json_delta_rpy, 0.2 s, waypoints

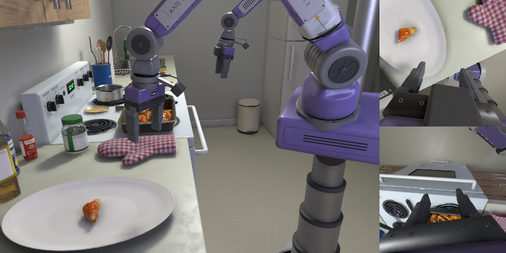R 484 -276 206, 17 -2 -99, -67 73 -13, 57. L 437 399 190, 13 -4 -99, -15 -99 2, 76. Camera 19 975 475, 42 -83 -37, -90 -44 -3

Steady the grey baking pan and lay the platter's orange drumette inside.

{"right": {"position": {"x": 28.3, "y": 10.2, "z": -13.1}, "rotation": {"roll": -2.0, "pitch": -3.0, "yaw": 13.6}, "grip": 0.54}, "left": {"position": {"x": 13.4, "y": 27.1, "z": -15.1}, "rotation": {"roll": -0.6, "pitch": -3.1, "yaw": -3.5}, "grip": 0.78}}
